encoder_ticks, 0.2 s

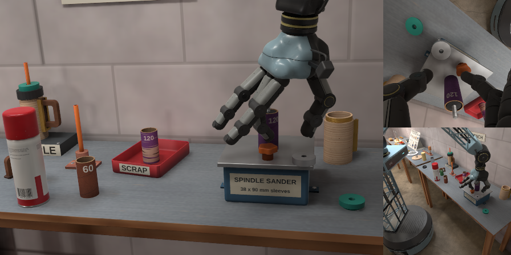R joints 26 57 29 88 -25 43 -154, 800 -55 139, -1 13 -99, -96 27 4, 53, tips 0 -40 175, 30 120 162, 0 37 178, -30 120 160. Torso joints 581. Base. Camera 216 -708 424, 48 82 -30, 85 -52 -6
2349,2698,2384,3051,1761,2535,298,53,0,-40,175,30,120,162,0,37,178,-30,120,160,581,0,0,2048

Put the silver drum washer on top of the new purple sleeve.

2315,2696,2333,3032,1732,2559,337,54,0,-40,176,30,125,158,0,37,178,-30,124,157,581,0,0,2048
